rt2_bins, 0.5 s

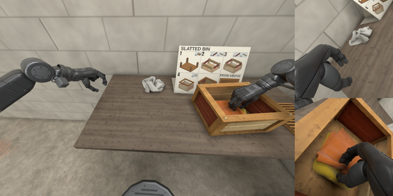R 525 -461 55, 2 -12 -99, -12 99 -12, 27, tips 15 26 124, 24 68 126, 7 68 125, -10 40 64, -21 39 58. L 556 271 152, 23 -18 -96, -76 58 -29, 36, tips 15 -21 124, 23 -72 125, 6 -72 125, -10 -40 66, -22 -39 60. Base. Head 3 35. Camera 163 4 467, 71 4 -71, 5 -100 -1

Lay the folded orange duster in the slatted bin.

0 129 121 157 130 128 128 175 128 127 128 128 129 127 128 129 128 128 128 129 127 128 129 128 128 128 128 128 128 160 128 128 128 128 128 128 128 128 128 128 128 128 128 128 128 128 128 128 128 128
